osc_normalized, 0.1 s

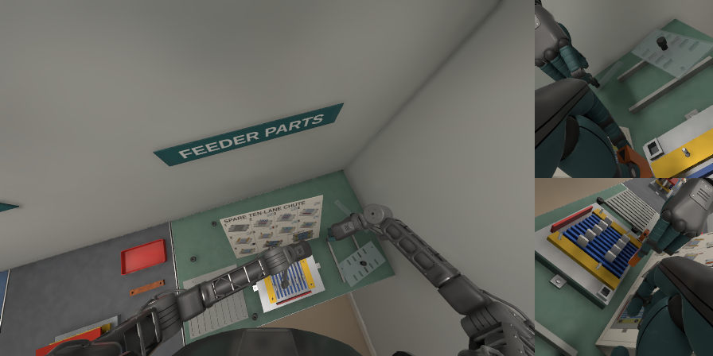R 280 -300 137, 0 0 -100, -38 92 0, 21, tips 17 21 106, 17 72 107, 6 44 74, -10 41 66. L 206 -139 129, 1 -3 -100, -32 95 -3, 5, tips 15 -32 124, 15 -60 126, 6 -45 63, -10 -42 56. Base. Head 0 69. Camera 216 0 992, 36 0 -93, 0 -100 0

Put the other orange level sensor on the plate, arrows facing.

[0.000, 0.000, 0.000, 0.000, 0.000, 0.000, 0.55, 0.000, 0.000, 0.000, 0.000, 0.000, 0.000, 0.000, 0.000, 0.000, 0.000, 0.000, 0.000, 0.006, -0.103, -0.056, 0.001, 0.003, -0.007, 1.00, 0.000, 0.000, 0.000, 0.000, 0.000, 0.000, 0.000, 0.000, 0.000, 0.000, 0.000, 0.000, 0.000, 0.000, 0.000, 0.000, 0.000]
